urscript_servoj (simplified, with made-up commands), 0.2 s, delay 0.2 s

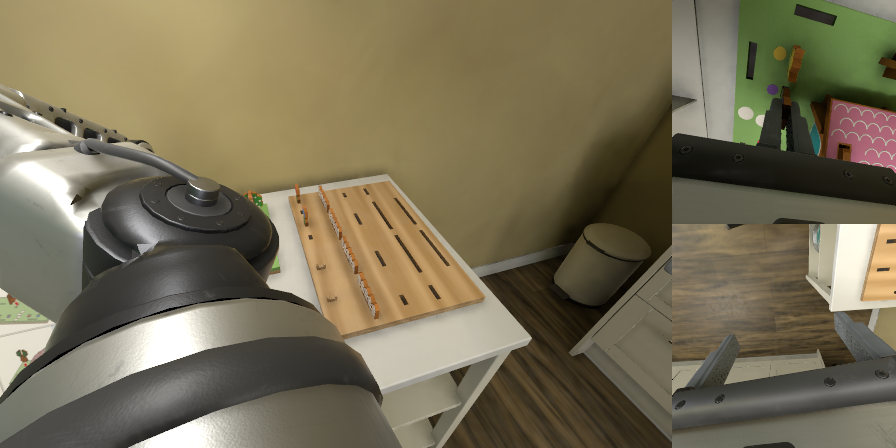R joints 115 5 -89 81 114 -97 77, 401 46 347, 0 0 -100, 0 100 0, 110. L joints 65 134 -115 88 116 -50 -70, -32 652 77, 1 0 -100, 16 99 0, 7. Torso joints 405. Base. Head 64 39. Camera 77 77 520, 34 70 -63, 90 -44 0
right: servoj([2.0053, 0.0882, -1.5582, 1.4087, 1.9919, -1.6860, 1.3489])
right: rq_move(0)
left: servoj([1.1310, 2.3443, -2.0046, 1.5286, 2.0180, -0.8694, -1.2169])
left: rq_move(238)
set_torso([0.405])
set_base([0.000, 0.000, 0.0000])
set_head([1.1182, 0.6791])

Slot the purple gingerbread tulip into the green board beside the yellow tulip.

left: servoj([1.1319, 2.3344, -2.0090, 1.5317, 2.0137, -0.8610, -1.2048])
left: rq_move(254)
